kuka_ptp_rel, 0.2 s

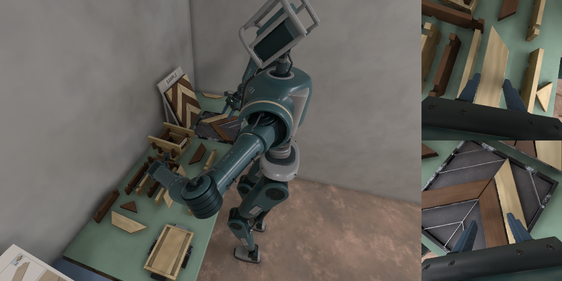R joints -38 115 -25 121 -67 -9 -44, 319 -368 64, 42 32 -85, 70 -71 8, 60. L joints 77 72 -105 105 -73 51 -68, 394 278 85, 2 -47 -88, -100 -3 0, 47. Torso joints 456. Base. Camera 41 801 837, 24 -73 -64, -95 -31 -2

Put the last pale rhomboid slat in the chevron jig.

R: PTP_REL {A1 -0.20, A2 -0.26, A3 0.54, A4 0.16, A5 0.12, A6 0.35, A7 0.08}
L: GRIP(39.0)
